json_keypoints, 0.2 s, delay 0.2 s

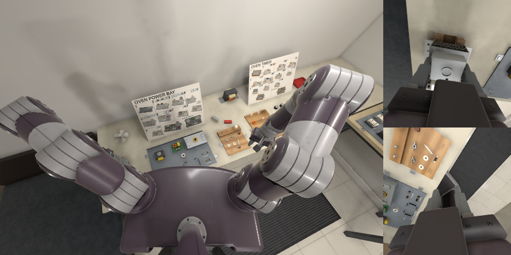R 309 -329 209, 1 0 -100, -47 -88 0, 32. L 252 453 105, 0 1 -100, 34 -94 -1, 64. Base. Camera 31 1 902, 49 0 -87, -1 -100 0
{"right": {"points": [308.7, -329.1, 328.7, 321.6, -306.1, 208.8, 297.2, -351.7, 208.6]}, "left": {"points": [252.2, 451.8, 224.8, 266.0, 413.4, 104.5, 237.2, 492.0, 105.2]}, "base": [0.0, 0.0, 0.000]}

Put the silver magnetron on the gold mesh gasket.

{"right": {"points": [308.9, -329.0, 328.6, 321.8, -306.0, 208.7, 297.4, -351.6, 208.5]}, "left": {"points": [252.3, 451.3, 235.2, 264.4, 417.9, 114.8, 239.1, 487.2, 115.7]}, "base": [0.0, 0.1, 0.000]}
